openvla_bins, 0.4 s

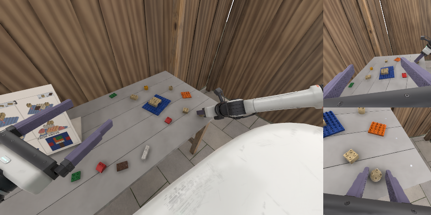R 246 25 711, -16 9 98, 97 -19 17, 45. L -202 19 322, 39 -56 73, 90 39 -18, 128. Base. Camera 559, 0 -70 -72

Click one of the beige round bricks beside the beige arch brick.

127 133 134 128 128 128 90 128 128 128 128 128 128 255 128 128 128
